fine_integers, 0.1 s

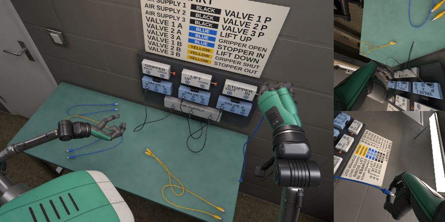R 490 -402 673, 91 -38 -17, 41 86 29, 1, tips 17 35 106, 20 57 106, 6 45 63, -11 43 56, -22 42 51. L 502 126 269, 89 -45 3, 25 53 81, 28, tips 15 -25 125, 24 -68 125, 6 -69 125, -10 -41 66, -22 -39 60. Base. Camera 39 -258 1104, 56 20 -80, 33 -94 -1
48965,-40206,67337,5906,16389,-659,106,1747,3472,10562,1959,5705,10644,649,4452,6286,-1053,4283,5618,-2206,4172,5096,50172,12620,26921,10088,11834,3738,2822,1500,-2520,12457,2353,-6820,12529,620,-6865,12505,-961,-4053,6551,-2152,-3913,5953,0,0,0

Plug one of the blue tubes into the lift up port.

48959,-40201,67346,5907,16388,-657,38,1833,4228,10188,2055,4925,10187,651,4459,6287,-1075,4311,5610,-2151,4130,5128,50170,12629,26920,10099,11831,3726,2864,1504,-2512,12511,2356,-6813,12531,619,-6873,12502,-963,-4056,6528,-2120,-3940,5936,-16,-5,-1
